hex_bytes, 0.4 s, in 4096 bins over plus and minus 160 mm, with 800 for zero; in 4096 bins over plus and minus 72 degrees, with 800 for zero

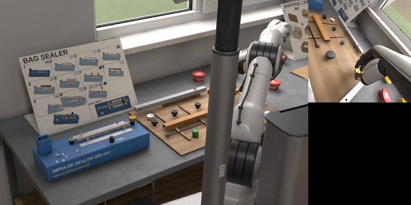R 356 820 1698, 0 100 1, -91 0 42, 14, tips 21 48 176, 34 83 178, 8 83 178, -14 58 83, -30 58 75. Base. Camera 887, 0 47 88, 100 -1 0

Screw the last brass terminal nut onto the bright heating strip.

84482B7EA8008017DDFF380C8197FC7F97F27FB8017F47FA7FC8127E47FD8047F3800800800
